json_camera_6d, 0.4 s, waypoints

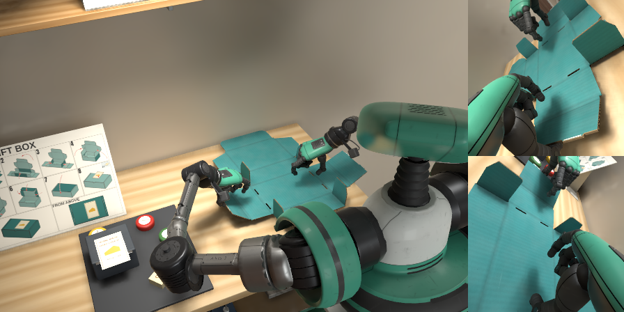R 240 57 1523, -11 73 68, -99 1 -17, 41, tips 15 8 117, 15 86 118, 6 44 75, -10 40 67, -21 39 60. L 0 131 1447, 8 67 74, -78 51 -38, 42, tips 15 -8 117, 15 -86 119, 6 -44 74, -10 -40 66, -21 -39 59. Base. Camera 1912, -4 -79 -61
{"right": {"position": [0.240, 0.057, 1.523], "rotation": [0.130, 0.684, -0.718, -0.986, 0.011, -0.169], "gripper": 0.041, "thumb": [0.015, 0.008, 0.117], "index": [0.015, 0.086, 0.118], "middle": [0.006, 0.044, 0.075], "ring": [-0.010, 0.040, 0.067], "little": [-0.021, 0.039, 0.060]}, "left": {"position": [0.000, 0.131, 1.447], "rotation": [0.627, 0.545, -0.556, -0.775, 0.507, -0.377], "gripper": 0.042, "thumb": [0.015, -0.008, 0.117], "index": [0.015, -0.086, 0.119], "middle": [0.006, -0.044, 0.074], "ring": [-0.010, -0.040, 0.066], "little": [-0.021, -0.039, 0.059]}, "base": [0.000, 0.000, 0.000]}

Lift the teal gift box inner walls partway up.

{"right": {"position": [0.232, 0.064, 1.525], "rotation": [0.130, 0.684, -0.717, -0.985, 0.009, -0.170], "gripper": 0.041, "thumb": [0.015, 0.009, 0.117], "index": [0.015, 0.086, 0.118], "middle": [0.006, 0.043, 0.075], "ring": [-0.011, 0.040, 0.066], "little": [-0.021, 0.039, 0.059]}, "left": {"position": [0.008, 0.134, 1.454], "rotation": [0.627, 0.546, -0.555, -0.775, 0.508, -0.376], "gripper": 0.041, "thumb": [0.015, -0.008, 0.117], "index": [0.015, -0.085, 0.119], "middle": [0.006, -0.044, 0.074], "ring": [-0.010, -0.039, 0.066], "little": [-0.021, -0.039, 0.059]}, "base": [0.000, 0.000, 0.000]}
